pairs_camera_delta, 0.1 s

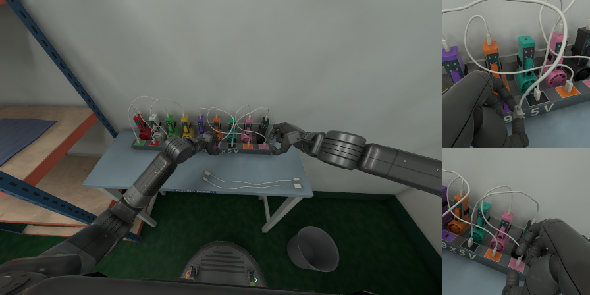R 178 -12 525, -36 41 84, 5 -89 45, 13, tips 18 27 107, 18 66 108, 6 43 74, -10 40 66, -21 39 60. L -10 5 649, 58 46 67, -2 83 -56, 4, tips 18 -34 106, 18 -60 108, 7 -45 62, -10 -43 55, -22 -42 50. Base. Camera 580, 0 -65 -76

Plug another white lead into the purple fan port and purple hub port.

R: position x=+1 y=-1 z=+1 rotation rx=+0.2 ry=+0.1 rz=+0.1 grip=+1 thumb thumb_x=+0 thumb_y=+0 thumb_z=+0 index index_x=+0 index_y=+0 index_z=+0 middle middle_x=+0 middle_y=+0 middle_z=+0 ring ring_x=+0 ring_y=+0 ring_z=+0 little little_x=+0 little_y=+0 little_z=+0 | L: position x=-11 y=-20 z=+31 rotation rx=-0.5 ry=+1.1 rz=-0.9 grip=-4 thumb thumb_x=+1 thumb_y=-10 thumb_z=-5 index index_x=+2 index_y=+8 index_z=-4 middle middle_x=+0 middle_y=+0 middle_z=+0 ring ring_x=+0 ring_y=+0 ring_z=+1 little little_x=+0 little_y=+0 little_z=+0
